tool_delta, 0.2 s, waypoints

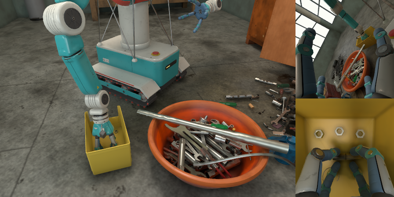R -183 624 559, 10 93 -35, -85 25 45, 29, tips 0 -21 123, 22 0 123, 0 21 123, -22 0 123. L 210 233 1053, -66 7 -75, -72 25 65, 126, tips 0 73 123, 73 0 123, 0 -73 123, -73 0 123. Camera 646, -2 56 83, 100 3 0

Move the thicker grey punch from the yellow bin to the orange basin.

R499501502500500500492t500505500i496500500m500495500r505500500 L500500500
